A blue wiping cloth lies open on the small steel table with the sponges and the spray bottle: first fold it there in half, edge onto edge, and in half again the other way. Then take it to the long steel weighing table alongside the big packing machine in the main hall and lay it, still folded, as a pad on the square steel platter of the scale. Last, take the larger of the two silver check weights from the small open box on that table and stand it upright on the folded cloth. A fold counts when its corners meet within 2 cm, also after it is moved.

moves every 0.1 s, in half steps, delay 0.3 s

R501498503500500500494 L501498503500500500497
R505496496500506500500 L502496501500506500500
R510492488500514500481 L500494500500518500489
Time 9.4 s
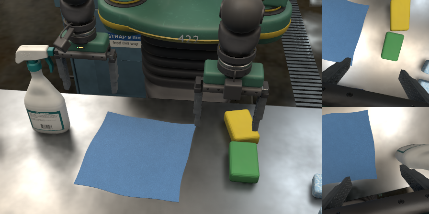C543 R452663443500600500401500513110e466540498 L530655402500600500599500487110e552550468

R520488475500526500500 L500490496500536500500
R532484461500540500484 L500488493500554500492
R538480451500552500500 L499486490500568500500
R540478445499558502492 L498486489500572500492
R539476446499562502500 L498486489500572500500
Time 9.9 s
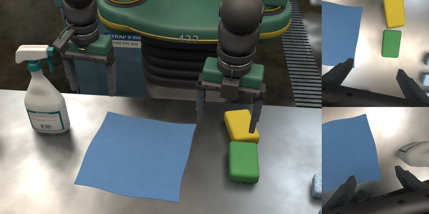C543 R456661437500600500405500531075e468541495 L530653401500600500593500463091e553550467

R539474449498568499500 L498486492500570500492
R538472451498572499500 L498486492500568500500
R537472452498574499495 L498486492499568502493
R535472451500576500500 L498486492499566502500
R534472453500578500497 L498486492500566500493
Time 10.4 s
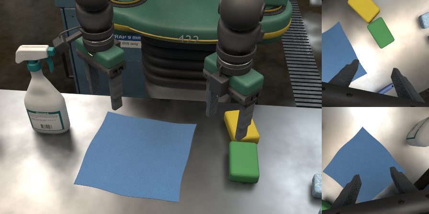C543 R466655423500600500439500579067e473544488 L529650398500600500551500414075e556552465

R534474453498576499500 L496488491500564500500
R533474455497572501500 L497488493500560500497
R527478465499558502500 L499488494500550500500
R519484477500540500500 L498490496500536500500
R510490488498524499500 L498494499498520499500
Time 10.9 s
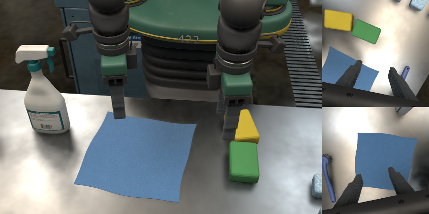C543 R474648410500600500503500600059e479548482 L528647395500600500494500400058e559553462

L499496502
hold
hold
hold
hold
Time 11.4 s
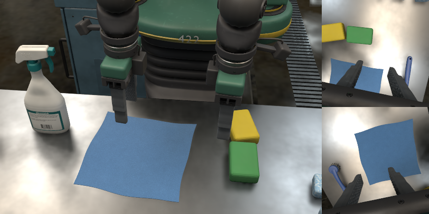C543 R477647406500600500523500597059e481550480 L528647394500600500477500403058e559553462

R501496503
R500494504 L500496504
L500494504
hold
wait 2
B499499500
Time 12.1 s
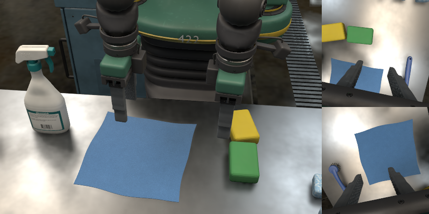C543 R477646406500600500523500597059e481550480 L528646394500600500477500403058e559553462

B494492501
B485480502
L492494509500500500500 B477468504
B472460505
B470457505
B471460504
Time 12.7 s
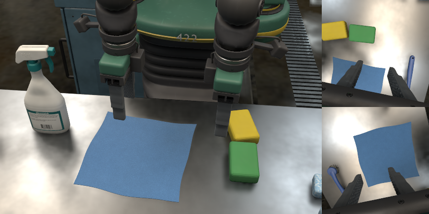C543 R473647412499600500522500598059e474550487 L524647400499600501478500403058e553553469

B477469503
L513502494 B486481502
hold
hold
hold
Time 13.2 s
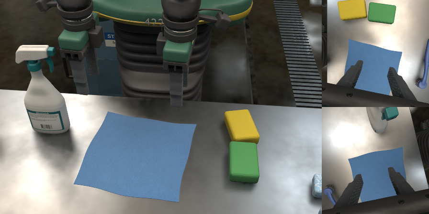C543 R453646429501600499521501598059e458550501 L504645418501600500479500402058e537553485

hold
hold
hold
hold
hold
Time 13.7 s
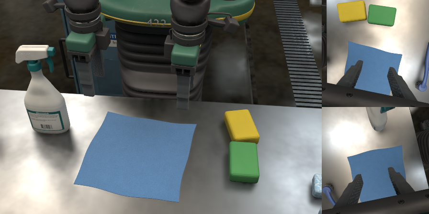C543 R457646427499600500521500598059e459550501 L508646416499600500479500402058e537553485

hold
hold
hold
R501502503 L501502503
R499514502e500520496 L501514503e499520497
